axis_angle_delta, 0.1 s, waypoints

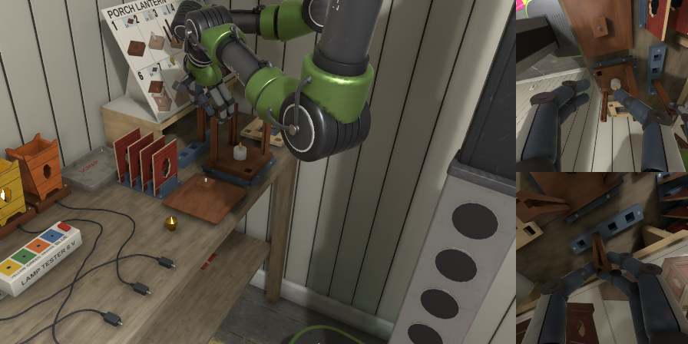R 634 -126 153, 13 7 -99, 23 97 10, 1, tips 0 -12 143, 12 14 147, -12 -2 142. L 469 8 215, -13 -27 -96, 97 -22 -7, 34, tips 0 26 145, 12 -25 146, -12 -26 147. Base. Camera -115 742 668, 44 -71 -55, -83 -56 6

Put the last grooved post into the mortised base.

right position: 0.0 -0.1 3.4; rotation: 0.09 0.23 -0.97 0.4; gripper: 0.0; thumb: 0.0 1.5 -0.7; index: 0.0 -2.0 -0.9; middle: 0.0 -0.3 -0.2
left position: -0.1 0.0 0.0; rotation: -0.44 -0.90 0.00 0.7; gripper: 3.3; thumb: 0.0 -0.1 0.0; index: 0.0 0.0 0.0; middle: 0.0 0.0 0.0
base: 0.0 0.0 0.0
